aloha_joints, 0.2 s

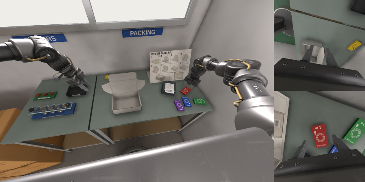R joints 79 46 -109 49 -61 2 -22, 584 -580 71, 8 -15 -99, -87 -49 0, 82. L joints 108 34 -122 91 -56 22 -122, 578 249 247, 0 -25 -97, 100 -2 1, 40. Torso joints 805. Base. Head -10 52. Camera 123 -13 714, 61 -11 -79, -18 -98 0
[1.886, 0.598, -2.125, 1.584, -0.973, 0.387, -2.125, 0.36, 1.376, 0.801, -1.900, 0.858, -1.057, 0.031, -0.387, 0.75, 0.805, 0.000, 0.000, 0.000, -0.176, 0.909]

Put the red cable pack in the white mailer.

[1.886, 0.598, -2.124, 1.585, -0.973, 0.385, -2.124, 0.36, 1.356, 0.789, -1.901, 0.833, -1.039, 0.038, -0.392, 0.75, 0.805, 0.000, 0.000, 0.000, -0.176, 0.909]
